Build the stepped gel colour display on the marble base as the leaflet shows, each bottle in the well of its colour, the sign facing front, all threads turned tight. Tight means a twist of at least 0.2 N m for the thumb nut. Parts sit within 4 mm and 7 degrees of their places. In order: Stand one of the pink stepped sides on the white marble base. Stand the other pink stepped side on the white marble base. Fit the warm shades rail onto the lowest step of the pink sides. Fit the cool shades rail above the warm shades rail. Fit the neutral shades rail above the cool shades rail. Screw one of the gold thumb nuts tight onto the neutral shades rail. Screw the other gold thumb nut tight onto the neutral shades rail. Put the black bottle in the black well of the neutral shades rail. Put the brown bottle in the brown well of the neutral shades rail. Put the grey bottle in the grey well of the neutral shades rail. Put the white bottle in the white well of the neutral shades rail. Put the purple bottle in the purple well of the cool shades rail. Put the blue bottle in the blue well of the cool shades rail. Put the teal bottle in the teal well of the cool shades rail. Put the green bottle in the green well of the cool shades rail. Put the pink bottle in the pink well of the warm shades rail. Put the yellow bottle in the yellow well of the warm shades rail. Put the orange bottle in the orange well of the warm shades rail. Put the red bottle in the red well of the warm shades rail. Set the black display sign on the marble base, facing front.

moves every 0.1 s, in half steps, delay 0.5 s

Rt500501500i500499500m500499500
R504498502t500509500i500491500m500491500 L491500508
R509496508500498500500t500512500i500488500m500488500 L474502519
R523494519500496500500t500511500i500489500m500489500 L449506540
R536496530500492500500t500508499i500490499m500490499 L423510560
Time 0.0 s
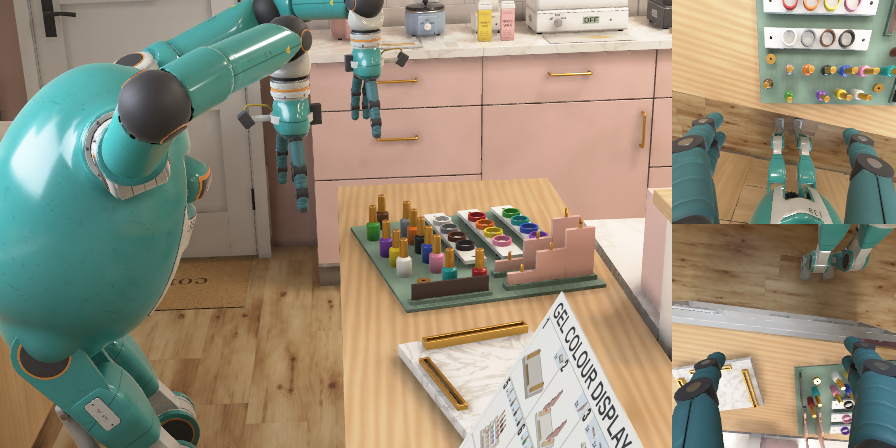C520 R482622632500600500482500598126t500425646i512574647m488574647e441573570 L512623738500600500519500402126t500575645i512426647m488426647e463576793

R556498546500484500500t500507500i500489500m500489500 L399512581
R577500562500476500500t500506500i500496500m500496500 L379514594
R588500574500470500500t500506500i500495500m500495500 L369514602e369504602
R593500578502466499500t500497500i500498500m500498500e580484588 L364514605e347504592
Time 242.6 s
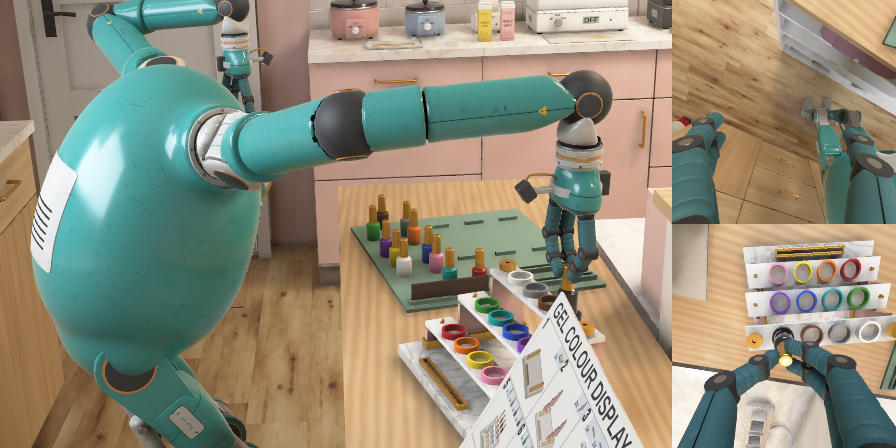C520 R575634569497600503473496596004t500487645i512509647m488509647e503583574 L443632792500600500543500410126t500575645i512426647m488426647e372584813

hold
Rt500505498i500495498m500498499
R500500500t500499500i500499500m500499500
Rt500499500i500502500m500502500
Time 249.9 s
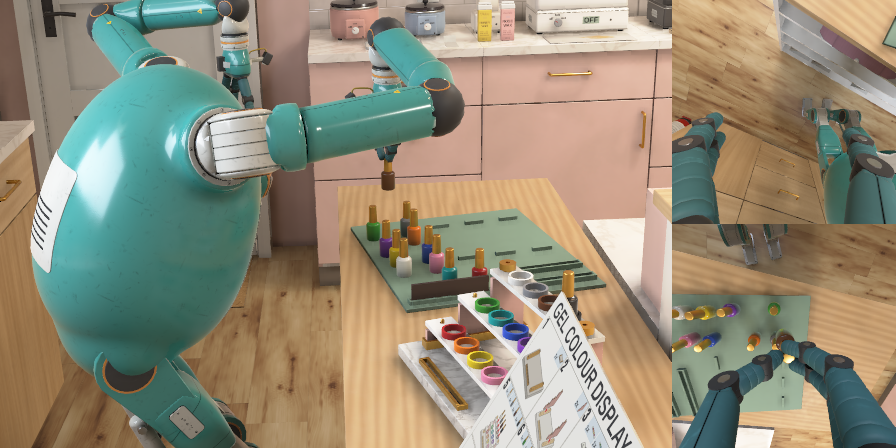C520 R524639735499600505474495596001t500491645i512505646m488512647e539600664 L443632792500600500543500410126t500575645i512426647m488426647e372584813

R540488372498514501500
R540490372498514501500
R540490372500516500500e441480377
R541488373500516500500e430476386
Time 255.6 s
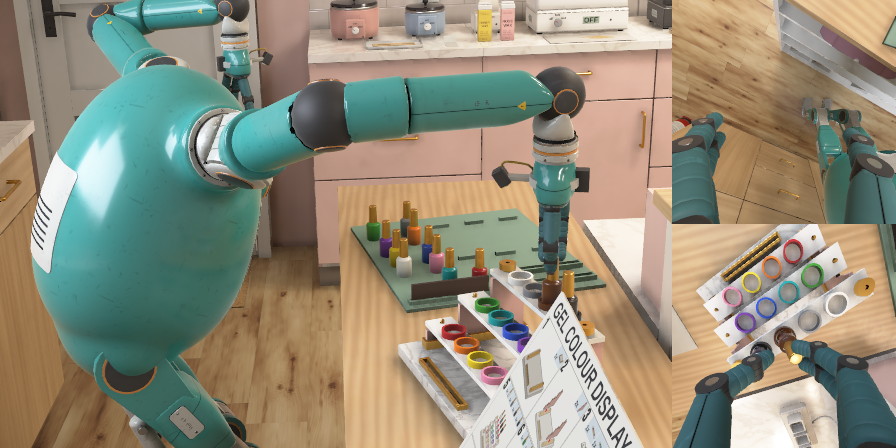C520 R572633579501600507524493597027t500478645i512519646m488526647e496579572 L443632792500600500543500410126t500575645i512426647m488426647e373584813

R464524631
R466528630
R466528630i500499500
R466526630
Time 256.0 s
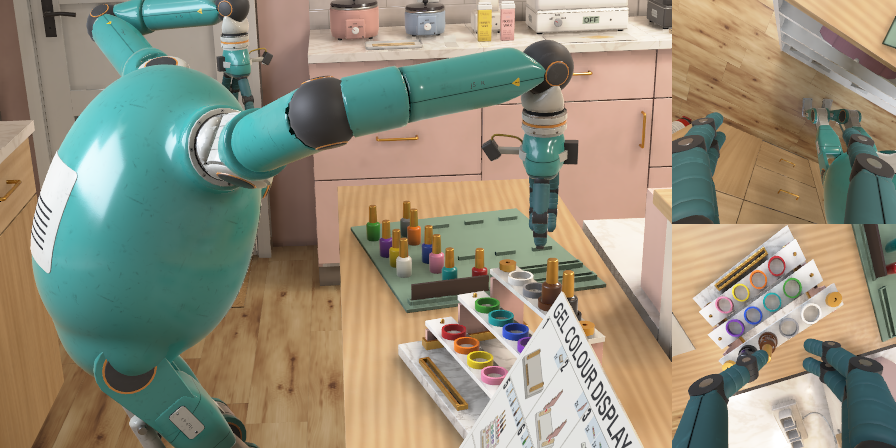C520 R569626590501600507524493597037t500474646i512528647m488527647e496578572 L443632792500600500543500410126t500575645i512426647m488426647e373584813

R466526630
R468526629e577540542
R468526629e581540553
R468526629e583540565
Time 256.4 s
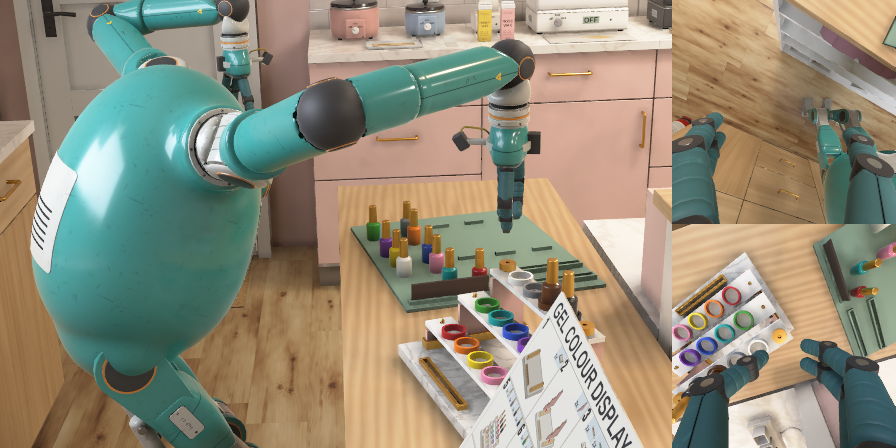C520 R561631618501600506524494597034t500474646i512526646m488525647e498579573 L443632792500600500543500410126t500575645i512426647m488426647e373584813

R465526628e585540581
R466526630e579536595
R468528629e573538604
R468524629500500500500e565532617
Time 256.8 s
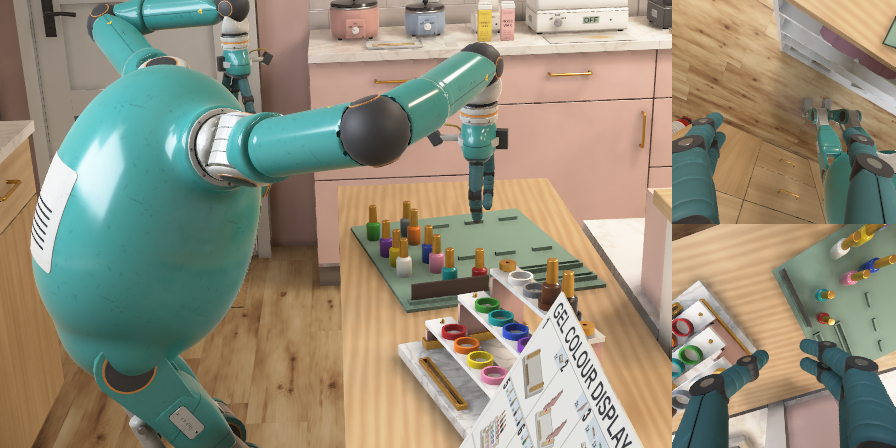C520 R554637646501600506524494597034t500474646i512525646m488525647e512586579 L443632792500600500543500410126t500575645i512426647m488426647e373584813

R467524627e553528622
R467526627e541524624
R468526629501500502500e529524631
R469524631e516520629
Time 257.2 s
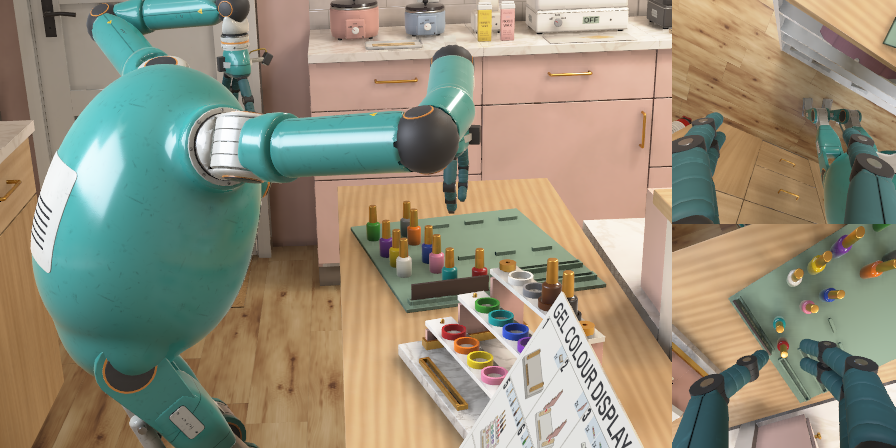C520 R547643674501600505524494597034t500474646i512525646m488525647e530595596 L443632792500600500543500410126t500575645i512426647m488426647e373584813

R468528629e504518629
R468528617e495516616
R473526603
R482526570
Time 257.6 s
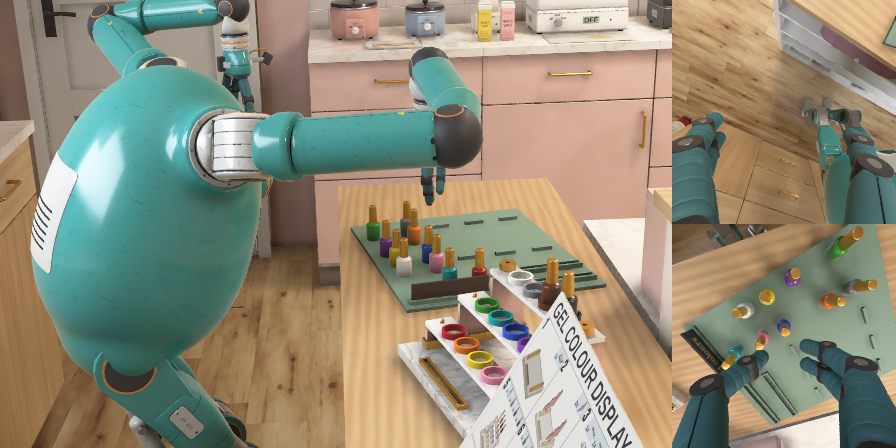C520 R540649702501600505524495597034t500474646i512525646m488525647e542601622 L443632792500600500543500410126t500575645i512426647m488426647e373584813

R492528534
R500520512
hold
R500502500
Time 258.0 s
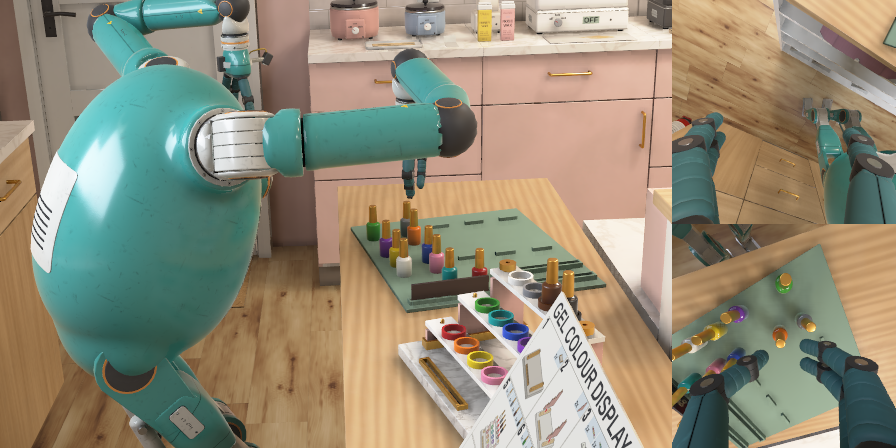C520 R533654729501600504524496597034t500474646i512525646m488525647e543605650 L443632792500600500543500410126t500575645i512426647m488426647e373584813

hold
hold
R500506500t500503500i500499500m500498500
R498514501t500506500i500495500m500495500
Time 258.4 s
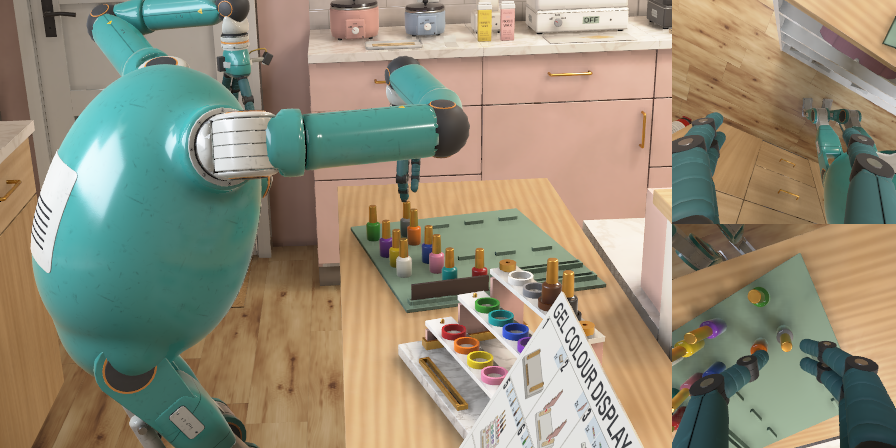C520 R532659736501600505524495597034t500474646i512525646m488525647e541608660 L443632792500600500543500410126t500575645i512426647m488426647e373584813

R498526501m500495500
R498534501t500506500i500495500m500495500
R498530501t500506500i500495500m500494500
R500520500t500506500i500496500m500495500
Rt500506500i500496500m500494500
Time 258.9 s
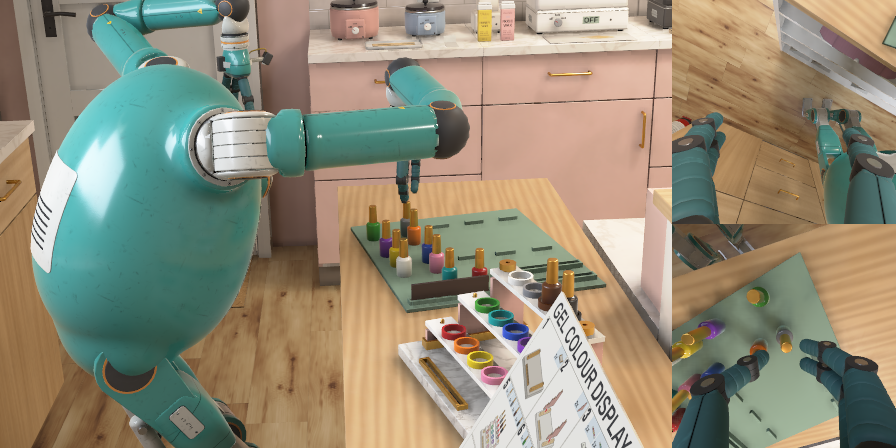C520 R531660736501600505524495597032t500476646i512525646m488524647e541609660 L443632792500600500543500410126t500575645i512426647m488426647e372584813

R500502500500498500500t500506500i500495500m500494500
Rt500506500m500494500
Rt500506499i500495500m500494499
Rt500501499i500495500m500499499
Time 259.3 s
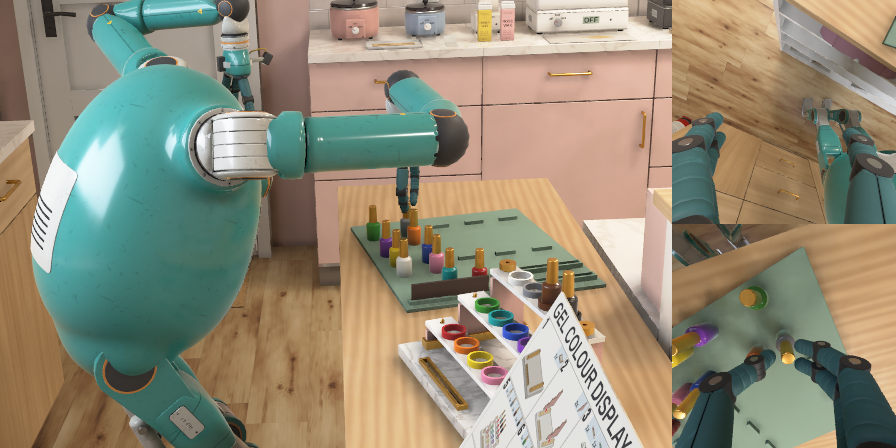C520 R531666736501600505524495597018t500483646i512519646m488518647e541612660 L443632792500600500543500410126t500575645i512426647m488426647e372584813

Rt500504498i500498499m500497498
Rt500508497i500497498m500494498
Rt500510496i500497498m500493498
Rt500508497i500496498
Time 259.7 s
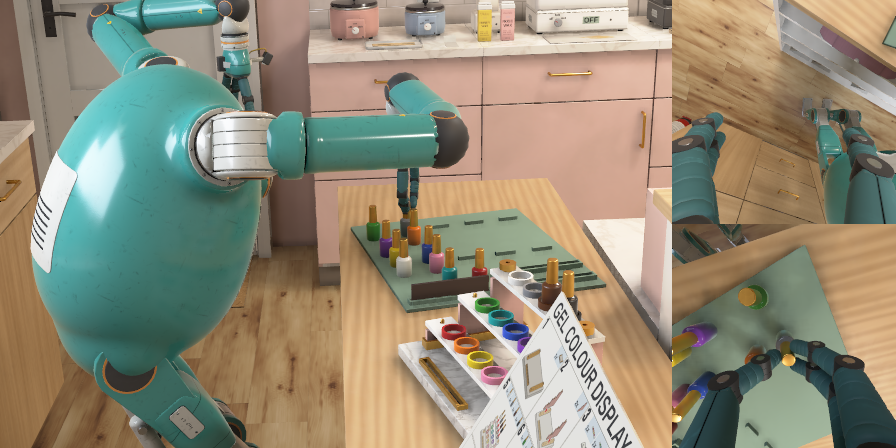C520 R531667736501600505523495597007t500489646i512514647m488513647e541613660 L443632792500600500543500410126t500575645i512426647m488426647e372584813

Ri500495498
R500498500
R500488500
R500474500
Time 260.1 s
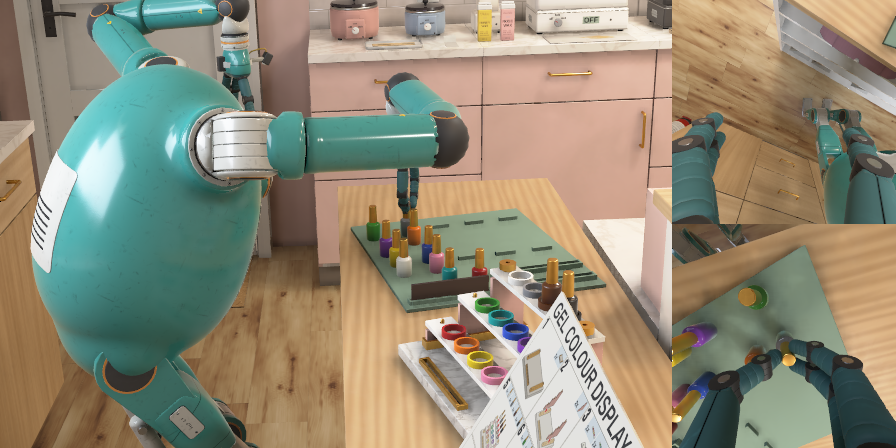C520 R531667736501600505523495597006t500490646i512513646m488512647e541613660 L443632792500600500543500410126t500575645i512426647m488426647e372584813

R501450497
R502426492
R507404475e504442484
R513396454
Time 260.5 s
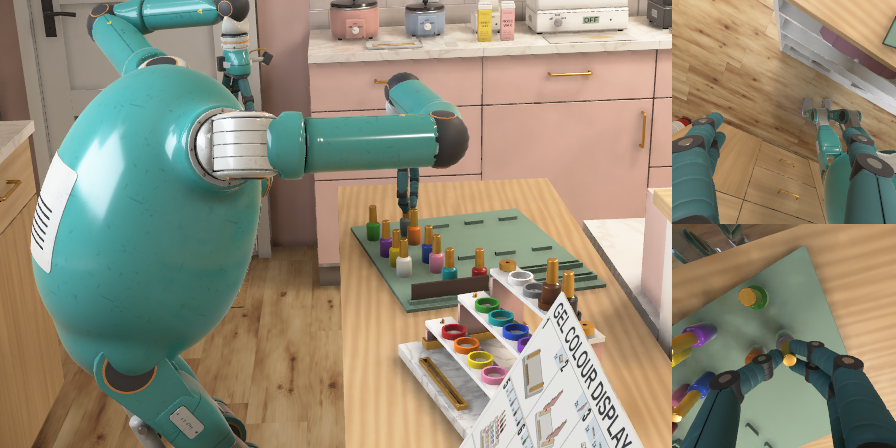C520 R531667736501600505523495597005t500491646i512513646m488512647e541613660 L443632792500600500543500410126t500575645i512426647m488426647e372584813

R521406424t500507497i500494498
R526428400
R530454384t500508496i500492497
R533474376m500495498
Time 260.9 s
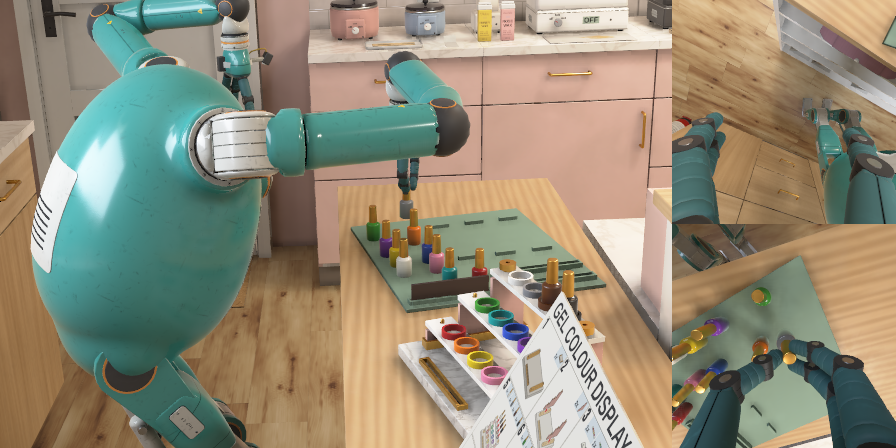C520 R531654735501600505523495597004t500491646i512514646m488511647e541608659 L443632792500600500543500410126t500575645i512426647m488426647e372584813

R532484371t500509496i500491497e484490375
R532486371e473486375
R533486373e461486375
R533488373e452486383
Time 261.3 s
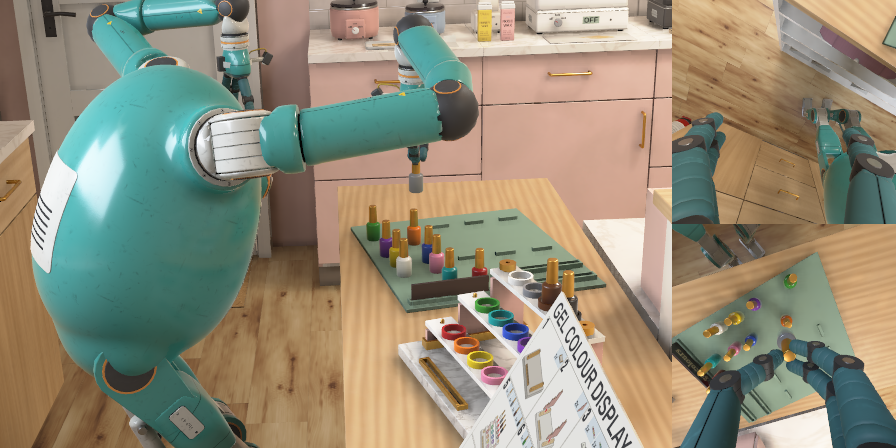C520 R536635718501600506523494597003t500492645i512514646m488510646e543597645 L443632792500600500543500410126t500575645i512426647m488426647e372584813

R533488373e442482390
R533488373t500507497i500492497m500496498e433478398
R533484373t500506498m500497499
R533486373t500505498i500493498
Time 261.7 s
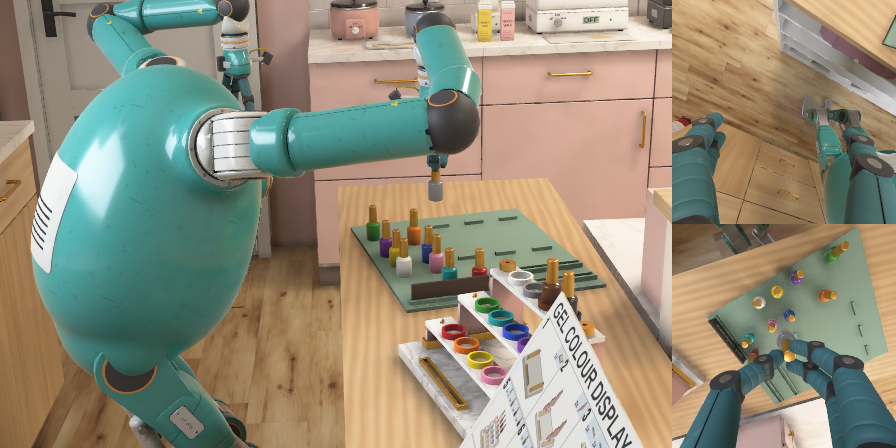C520 R543632690501600506523494597003t500492645i512514646m488510646e540595618 L443632792501600500543500410126t500575645i512426647m488426647e372584813

R533486373m500498499
R533484373t500506497
R533486373
R533486373
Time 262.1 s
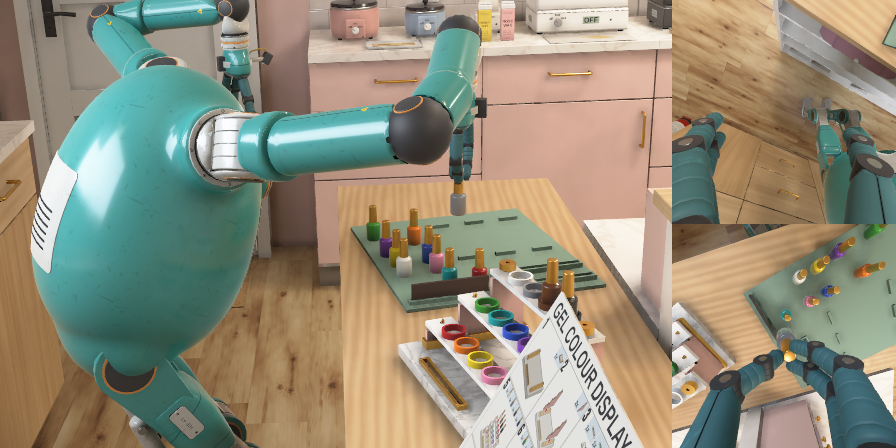C520 R550629662500600506523494597003t500492645i512514646m488509646e527591593 L443632792501600500543500410126t500575645i512426647m488426647e372584813

R535486372
R534490375
R532500378t500507497i500492497m500497499
R529510389i500491496m500496499
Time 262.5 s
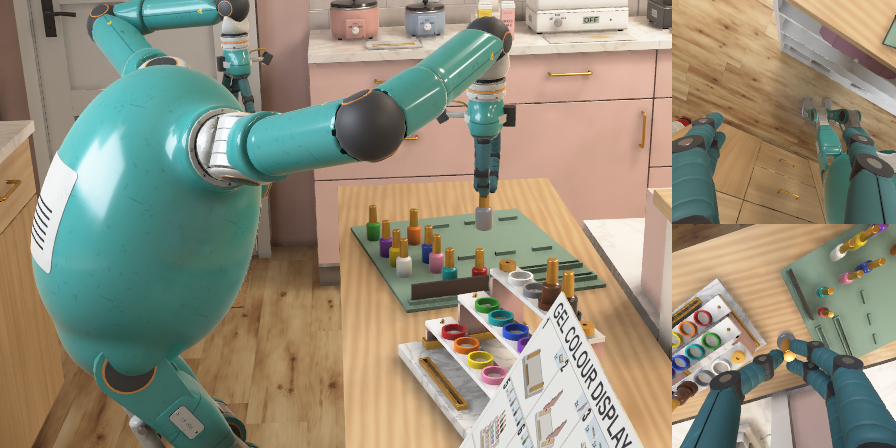C520 R557625634500600506523494597003t500492645i512514647m488510646e510584578 L443632792500600500543500410126t500575645i512426647m488426647e372584813

R521524419t500508496i500490496m500495498
R512532452
R506528478t500507497i500492497m500497499
R503518494t500506498i500493497m500498499
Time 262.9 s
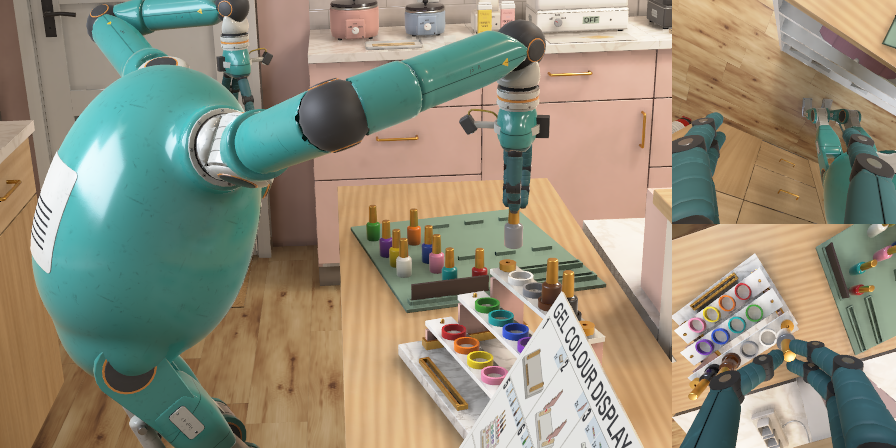C520 R565623607500600507523493597003t500492645i512514647m488510646e499579573 L443632792500600500543500410126t500575645i512426647m488426647e372584813

R500510500
R498508501
R500506500
R500506500
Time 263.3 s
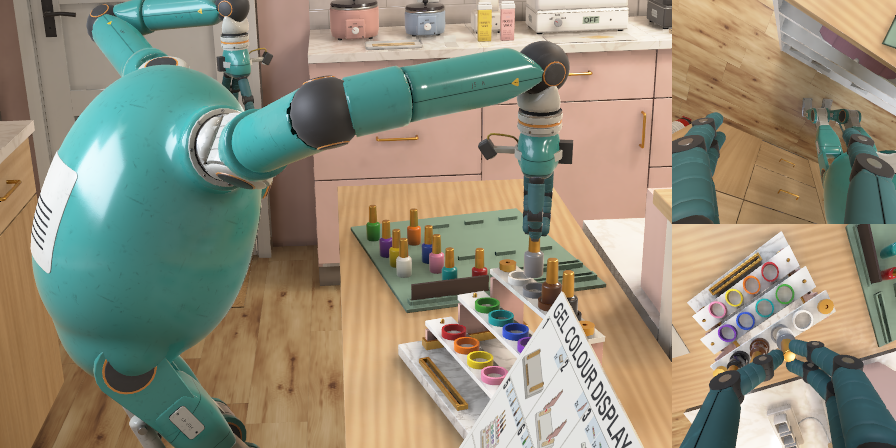C520 R568628591500600507523494597003t500492645i512513646m488509646e496578572 L443632792500600500543500410126t500575645i512426647m488426647e372584813

hold
hold
hold
hold
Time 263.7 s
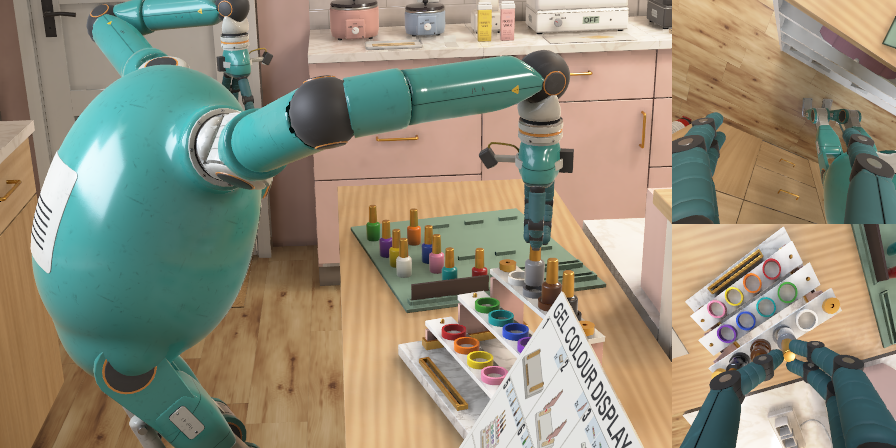C520 R569631591500600506523494597003t500491645i512514646m488510646e496578572 L443632792500600500543500410126t500575645i512426647m488426647e373584813

hold
R502498499
R504498495497500499500
R504502495496500500500
R501508497
R500510500
R500510500
R500510500
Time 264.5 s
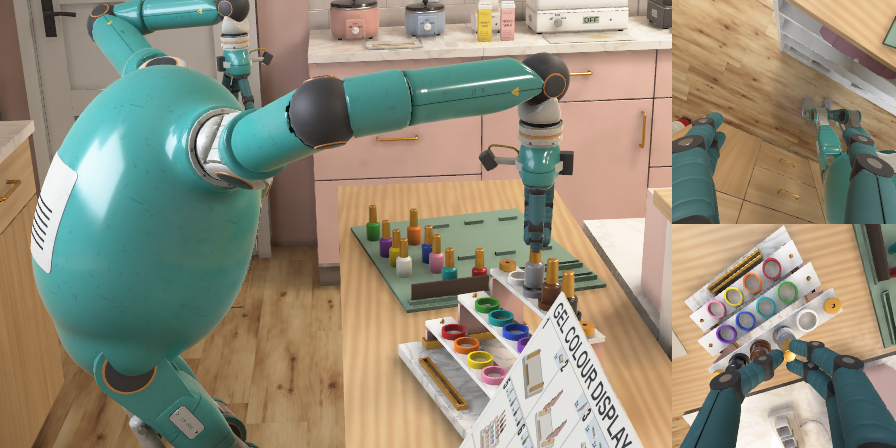C520 R569631591500600506523494597003t500491645i512514646m488510646e496578572 L443632792500600500543500410126t500575645i512426647m488426647e373584813

R500510500
R500506500
Ri500492497m500499500
hold
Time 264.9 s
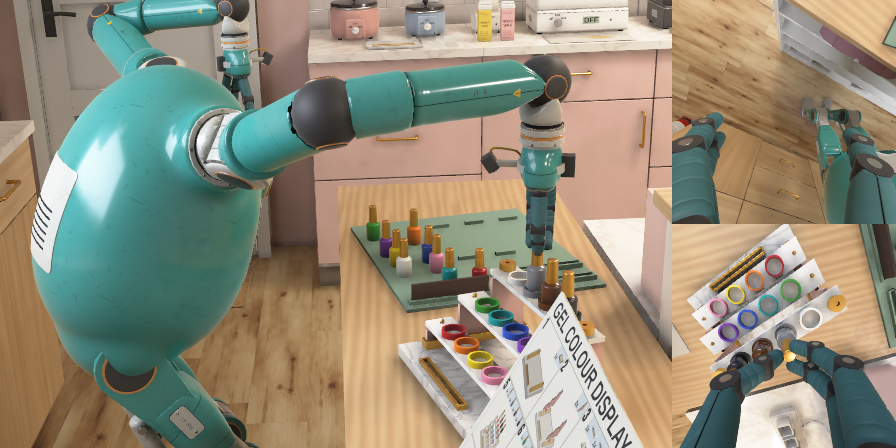C520 R569632590500600504523496597003t500491645i512514646m488510646e496578572 L443632792500600500543500410126t500575645i512426647m488426647e373584813

hold
R500502500t500503499i500496499
R500504500t500499500i500499500m500499500
R500502500t500498500i500501500m500501500
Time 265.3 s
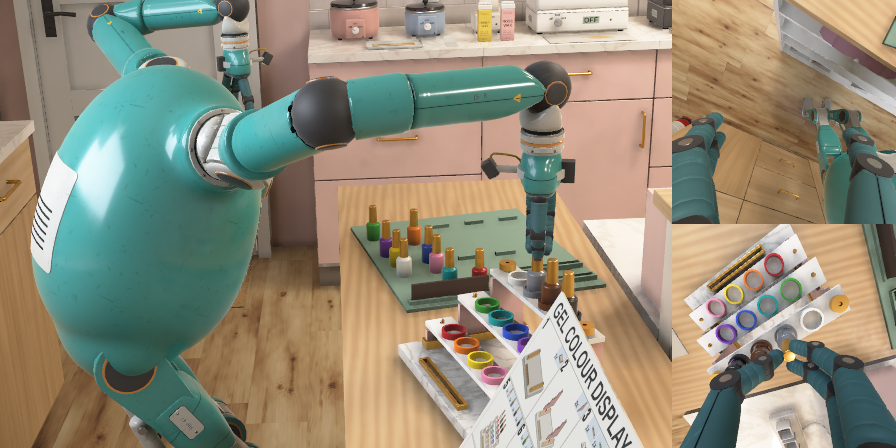C520 R569634590500600504523496597003t500491645i512514646m488510646e496578572 L443632792500600500543500410126t500575645i512426647m488426647e373584813

Rt500497500i500503500m500503500
R500500500t500496500i500504500m500505500
R500496500t500490500i500509500m500510500
R500486500t500486500i500515500m500517500
R499476503t500488500i500511500m500512500
R492466518i500504500m500506500
R480462541500502500500i500498500
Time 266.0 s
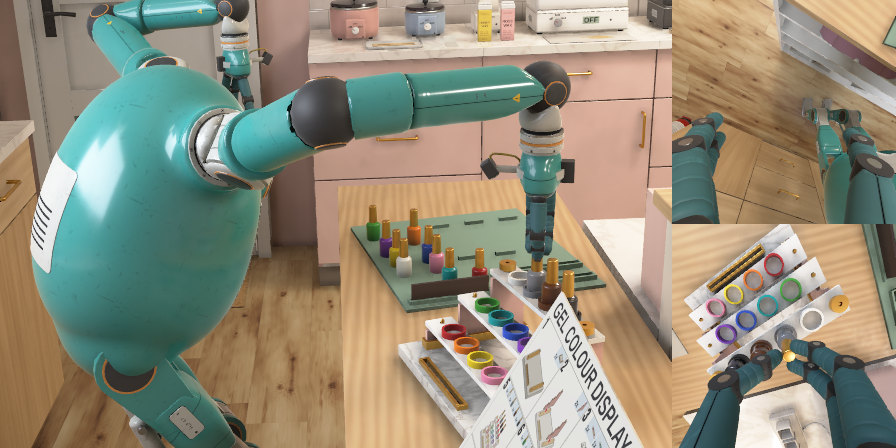C520 R569634590500600504523496597006t500489646i512515646m488510646e496578572 L443632792500600500543500410126t500575645i512426647m488426647e373584813

R464482578500504500500e493500495
R451508608500506500500
R445528621500508500500i500499500
R441536623503512501500
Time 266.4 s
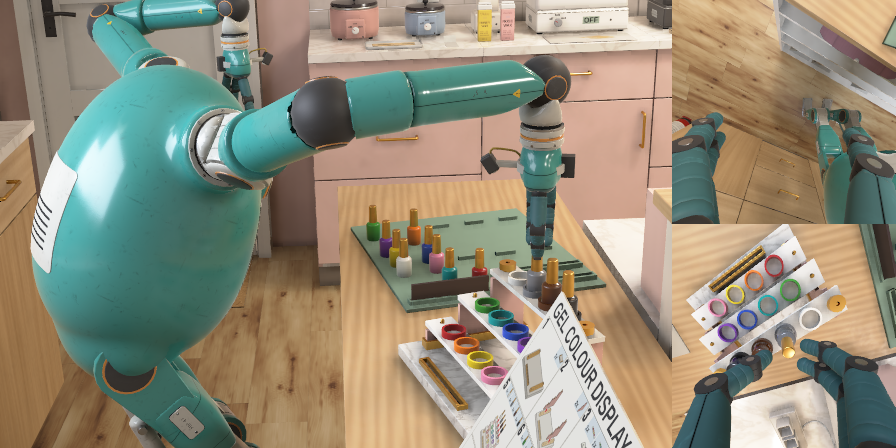C520 R569632590500600504523496597032t500477646i512527647m488524646e496578572 L443632792500600500543500410126t500575645i512426647m488426647e373584813

R441538623503514501500
R441538623503516501500
R442538625503518501500
R443536622503518501500
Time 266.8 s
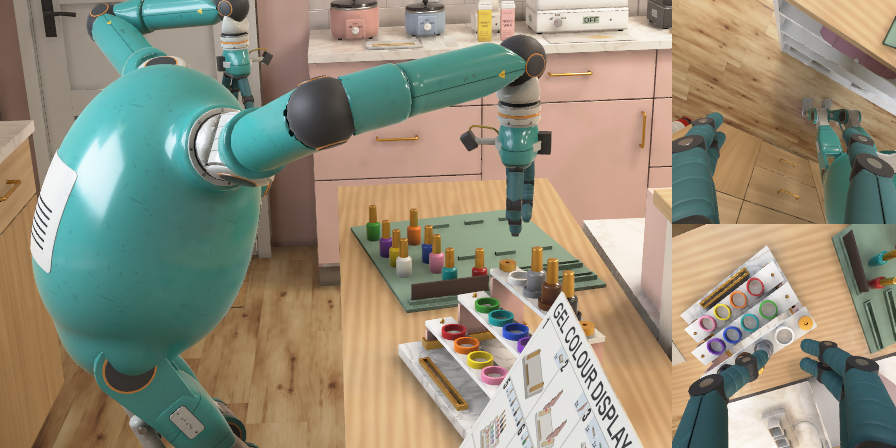C520 R562628606501600504526496597034t500474646i512526647m488525646e495578571 L443632792500600500543500410126t500575645i512426647m488426647e372584813

R443536622503518501500
R443536622501516502500e597552569
R443538622501516502500
R445540618503514501500
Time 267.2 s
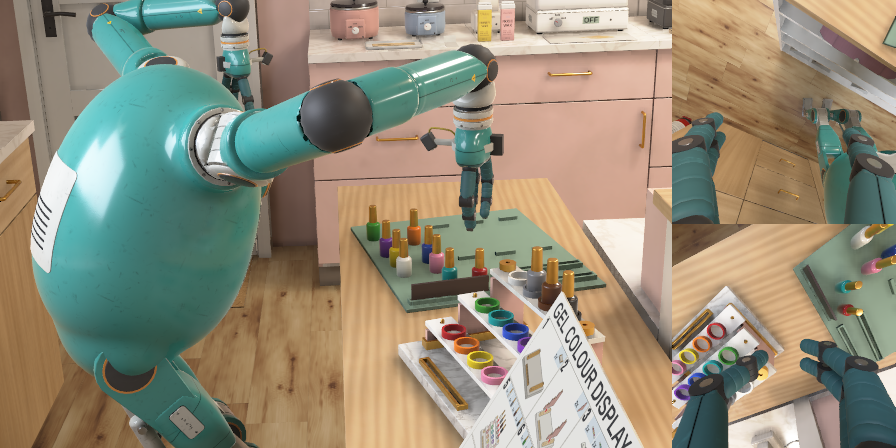C520 R550636632502600504535496594034t500474646i512525647m488525646e501580573 L443632792500600500543500410126t500575645i512426647m488426647e373584813

R451546604503512501500
R461552582501510502500
R477546548
R490536519502502499500
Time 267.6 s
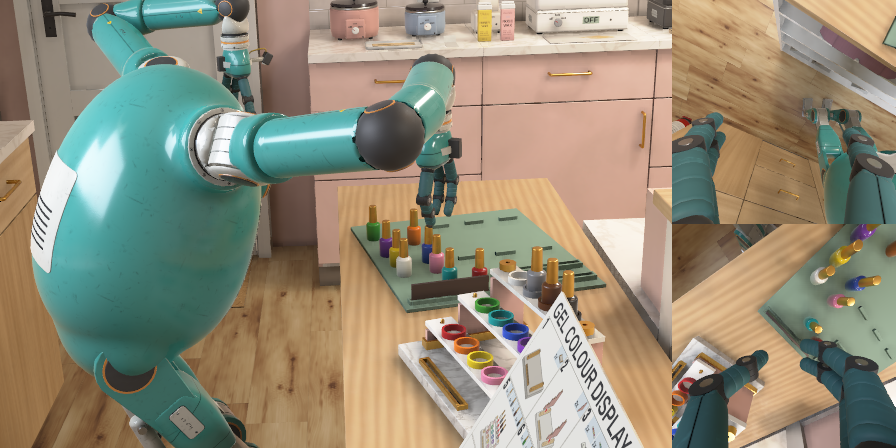C520 R538644659502600503547496588034t500474646i512525647m488525646e520591584 L443632792500600500543500410126t500575645i512426647m488426647e373584813

R498520504502502499500
hold
R500500500
hold
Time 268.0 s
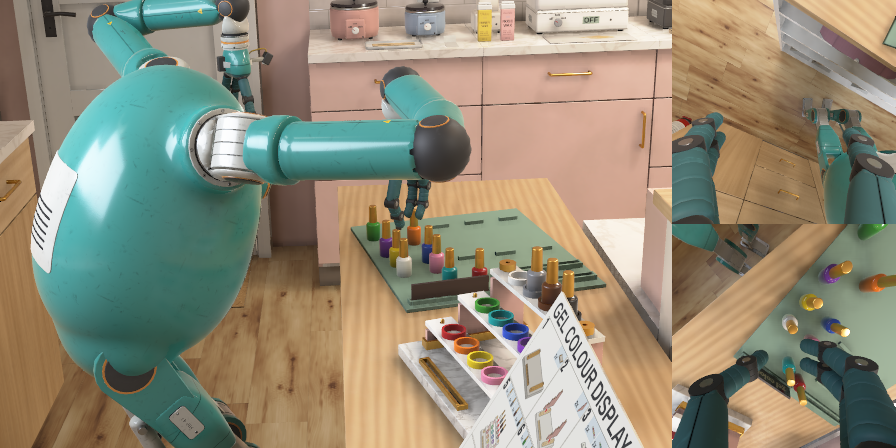C520 R528654681502600503554496584034t500474646i512525647m488525646e536602606 L443632792500600500543500410126t500575645i512426647m488426647e373584813

hold
R500506500t500505500i500496500m500497500
R501516502t500506500i500495500m500496500
R502526503i500495500m500496500
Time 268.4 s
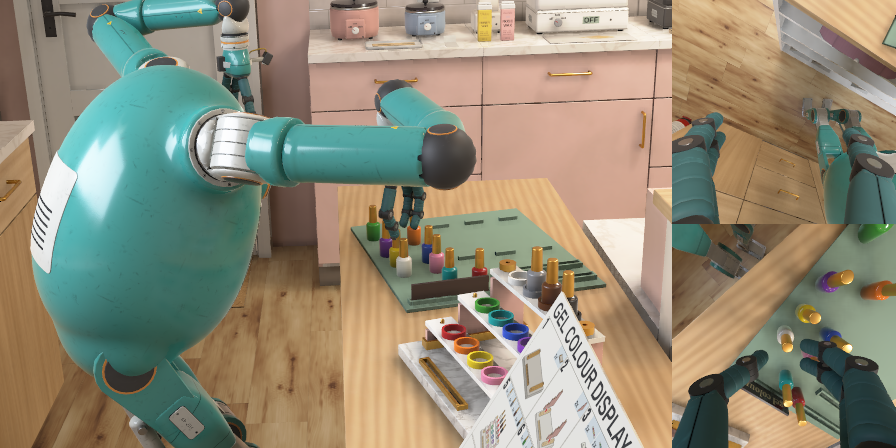C520 R526659684503600504556495583034t500474646i512525647m488525646e537605608 L443632792500600500543500410126t500575645i512426647m488426647e373584813

R501534502t500506500i500495500m500496500
R502530499t500506500i500495500m500496500
R502520499t500506500i500495500m500496500
Rt500506500i500495500m500496500
Rt500506500i500495500m500496500
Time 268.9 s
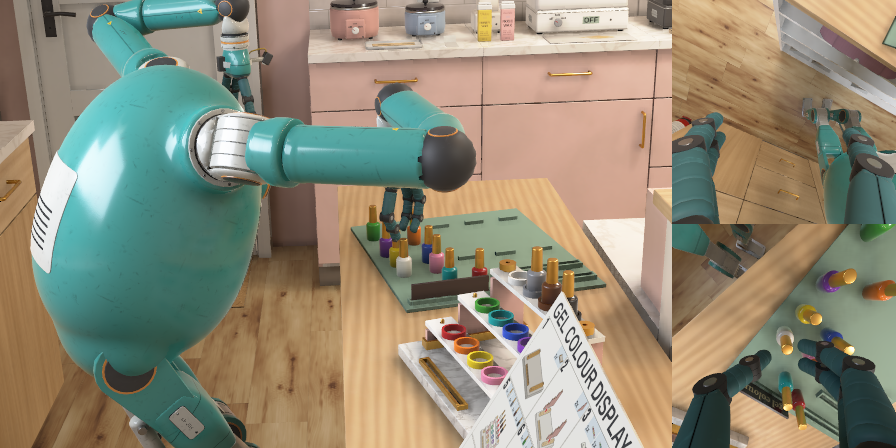C520 R526661684503600504555495583027t500478646i512522647m488522646e537606608 L443632792500600500543500410126t500575645i512426647m488426647e373584813

Rt500506500i500495500m500496500
Rt500506500i500495500m500496501
R500500500t500500499i500500499m500496500
Rt500499499i500500499m500495500
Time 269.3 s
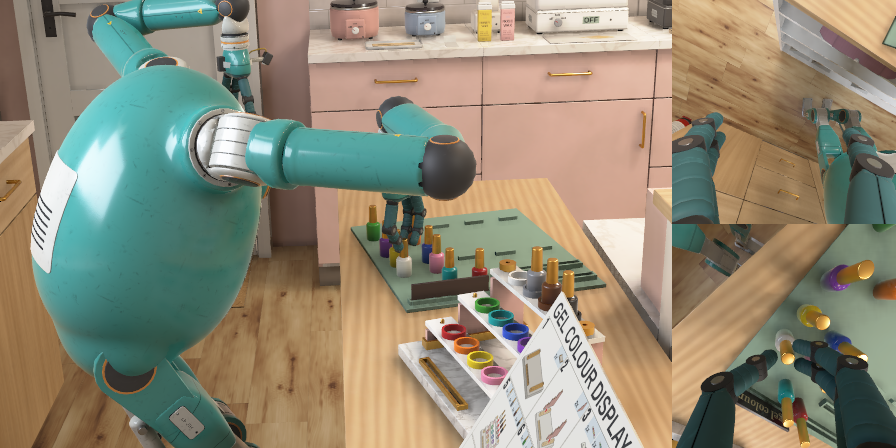C520 R527667684503600504556496583015t500485646i512517647m488518646e537609608 L443632792500600500543500410126t500575645i512426647m488426647e373584813

Rt500504499i500497499m500499500
Rt500509498i500494499m500498499
Rt500511496i500493498m500497498
Ri500492498m500495498
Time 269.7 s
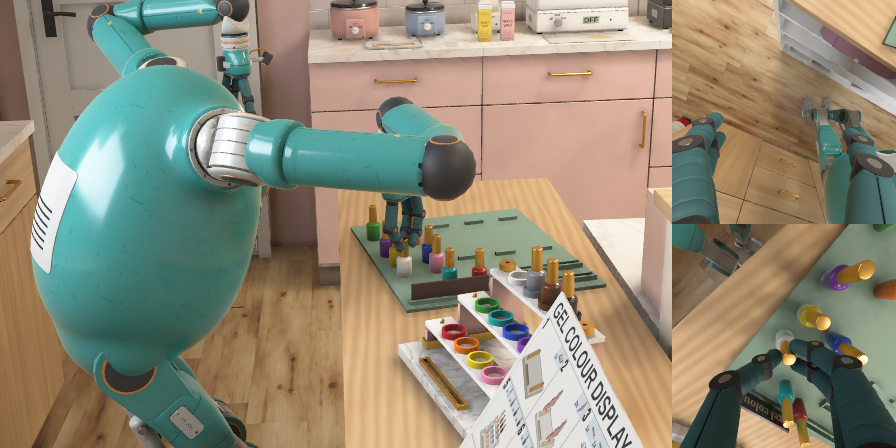C520 R527667684503600504555495583007t500490647i512514647m488514647e537609608 L443632792500600500543500410126t500575645i512426647m488426647e373584813

R500498500i500492497
R500488500m500494498
R501476497
R506464478500498500500
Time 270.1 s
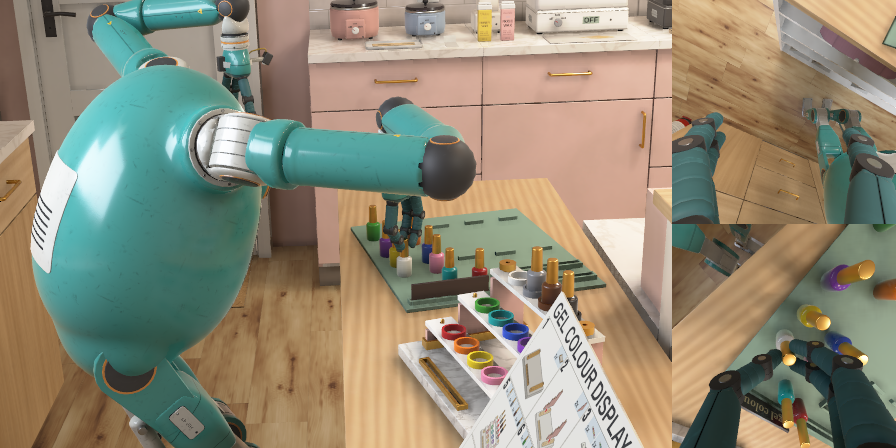C520 R527667684503600504555495583006t500491646i512514647m488513647e537609608 L443632792500600500543500410126t500575645i512426647m488426647e373584813

R514456453500494500500i500491497
R523450420500492500500
R531446397500490500500m500494498
R534442386500488500500t500509496m500493497
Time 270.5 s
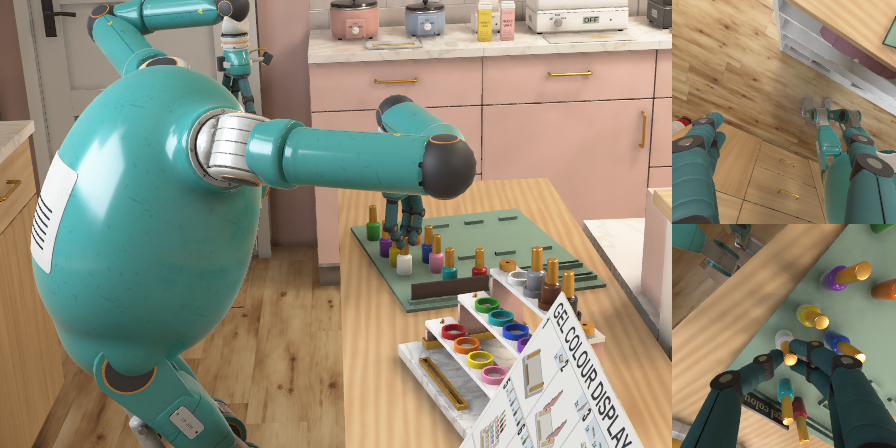C520 R527665684503600504555495583005t500492646i512514647m488513647e537609608 L443632792500600500543500410126t500575645i512426647m488426647e373584813

R535440383498484501500
R535440383498484501500
R537440382500484500500t500510496i500491497
R540440385500482500500i500490496
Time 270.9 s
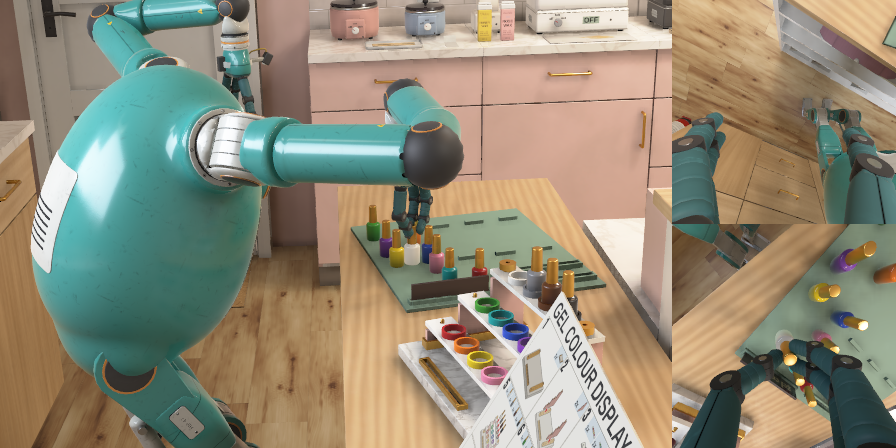C520 R531655671503600504552495585005t500491646i512513647m488513647e531601597 L443632792500600500543500410126t500575645i512426647m488426647e373584813

R546440386497482499500e423464475
R555440390497482499500e454484485
R564438394500484500500
R575444402498486501500
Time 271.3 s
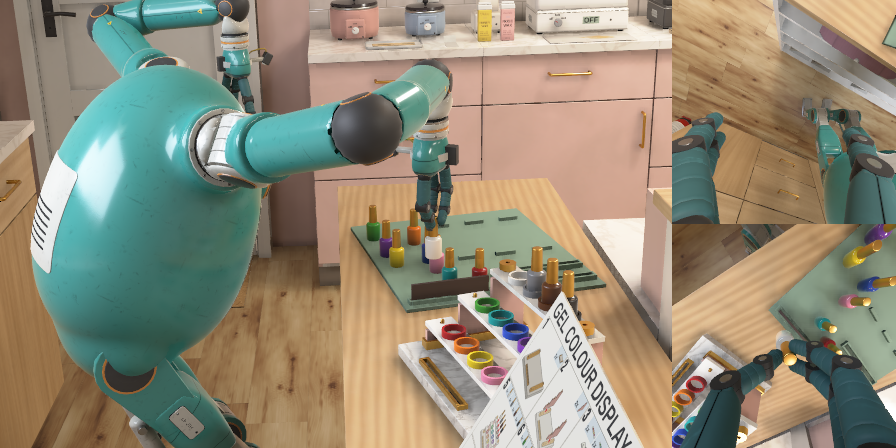C520 R538642646501600505542495591004t500491646i512513647m488512646e509585577 L443632792500600500543500410126t500575645i512426647m488426647e372584813

R580458411497490499500
R569498431497494499500
R551534452497496499500
R527544475
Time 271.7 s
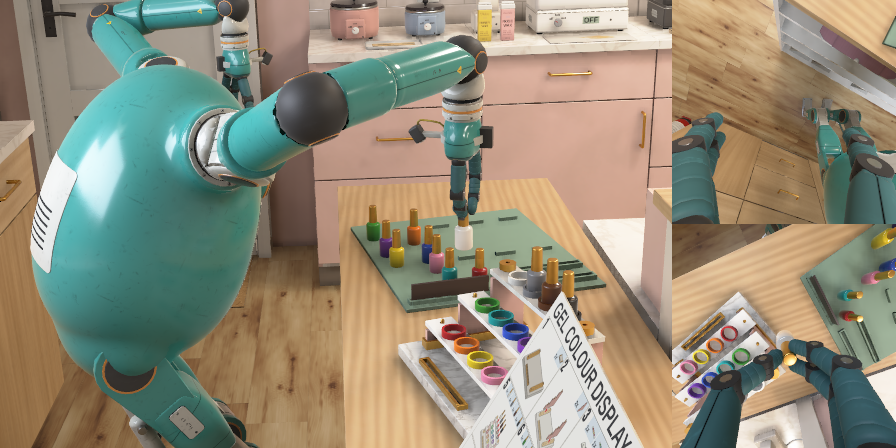C520 R548629622501600506530494595004t500491646i512513647m488512646e492576571 L443632792501600500543500410126t500575645i512426647m488426647e372584813

R509534492
R502520499
R501512502
R501508502
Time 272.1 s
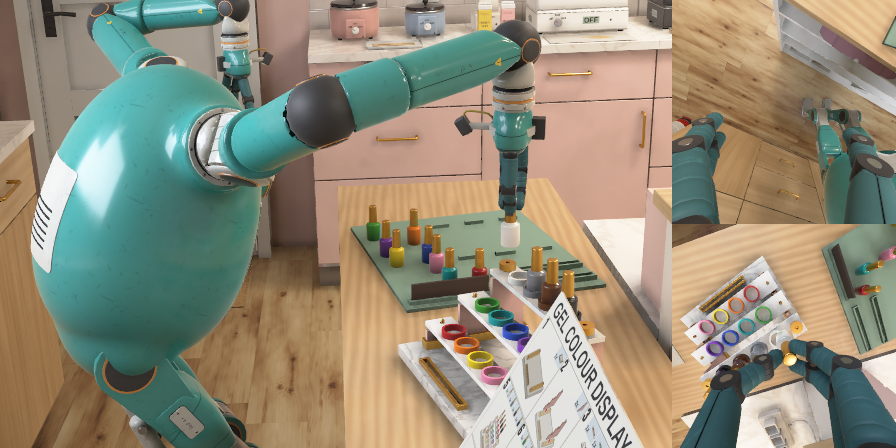C520 R563624605500600506524494597004t500491646i512513647m488512646e495577571 L443632792500600500543500410126t500575645i512426647m488426647e372584813

R500508500
hold
hold
hold
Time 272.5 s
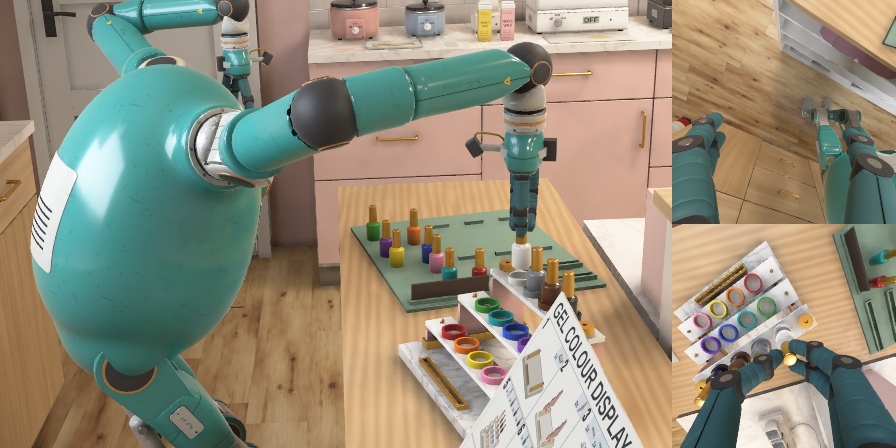C520 R565630603500600505523495597004t500491646i512513647m488512646e496578572 L443632792500600500543500410126t500575645i512426647m488426647e372584813

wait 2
R500502500
R501506497504500502500
R501508495506500503500
R500510496
R499512498
R500512500
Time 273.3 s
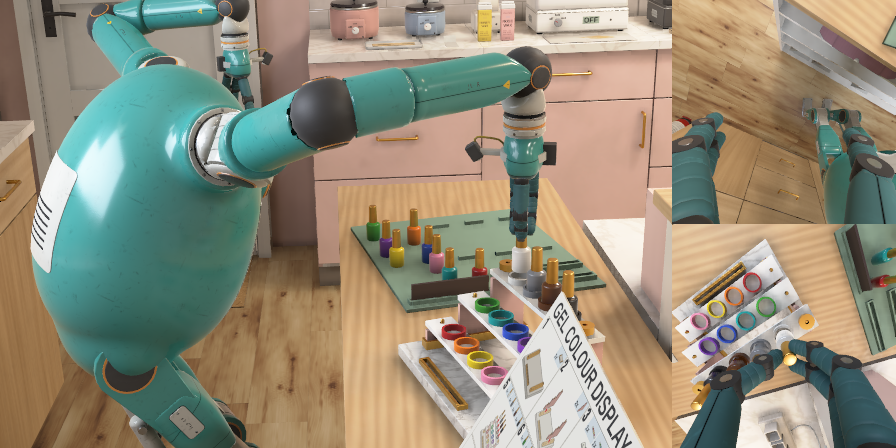C520 R565631603500600505523495597004t500491646i512513647m488512646e496578572 L443632792500600500543500410126t500575645i512426647m488426647e372584813

R500510500
R500510500
hold
R500502500
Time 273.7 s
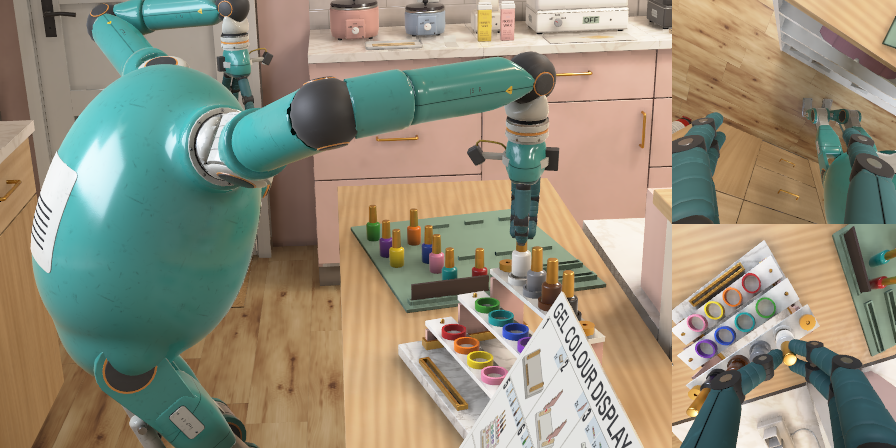C520 R565633602499600508523492597004t500491646i512513647m488512646e496578572 L443632792500600500543500410126t500575645i512426647m488426647e372584813

hold
hold
R500500500t500507497i500493498m500495499
Rt500502499i500498499m500499499
